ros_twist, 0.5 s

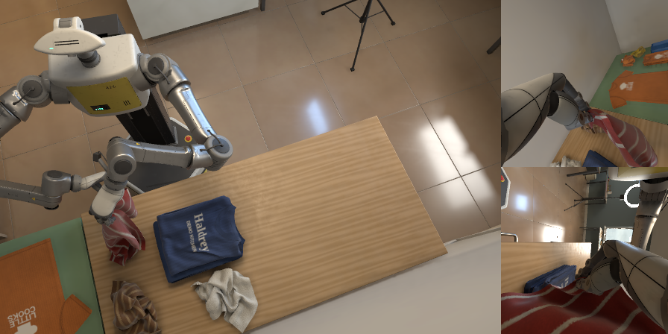R 470 -37 1053, 58 51 -64, -66 75 0, 0, tips 17 41 135, 27 52 135, 7 53 137, -11 51 131. L 612 -10 1289, 12 -20 -97, -80 56 -22, 0, tips 17 -40 135, 23 -54 135, 6 -48 133, -11 -51 131. Base. Camera 944 396 2459, -32 7 -94, 20 98 0

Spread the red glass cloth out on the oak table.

right_twist: {linear: {x: -0.027, y: -0.013, z: 0.103}, angular: {x: -0.20, y: 0.23, z: -0.12}}
right_gripper: {position: 0.000}
right_thumb: {thumb_x: 0.000, thumb_y: 0.000, thumb_z: 0.000}
right_index: {index_x: 0.000, index_y: 0.000, index_z: 0.000}
right_middle: {middle_x: 0.000, middle_y: 0.000, middle_z: 0.000}
right_ring: {ring_x: 0.000, ring_y: 0.000, ring_z: 0.000}
left_twist: {linear: {x: 0.072, y: 0.052, z: 0.008}, angular: {x: -0.05, y: 0.08, z: -0.21}}
left_gripper: {position: 0.000}
left_thumb: {thumb_x: 0.000, thumb_y: 0.000, thumb_z: 0.000}
left_index: {index_x: 0.000, index_y: 0.000, index_z: 0.000}
left_middle: {middle_x: 0.000, middle_y: 0.000, middle_z: 0.000}
left_ring: {ring_x: 0.000, ring_y: 0.000, ring_z: 0.000}
cmd_vel: {linear: {x: 0.000, y: 0.000}, angular: {z: 0.000}}
